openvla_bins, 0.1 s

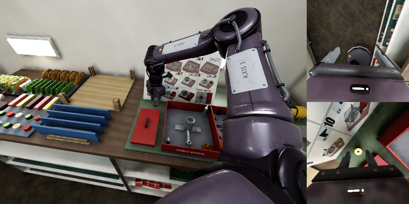R 11 -7 721, -1 73 68, 59 56 -59, 46. L -539 343 181, 0 73 68, 16 -67 72, 110. Base. Head -36 43. Camera 537, 0 -73 -68

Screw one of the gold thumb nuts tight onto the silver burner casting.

128 132 131 128 131 128 106 128 128 128 128 128 128 255 128 128 128 128 128
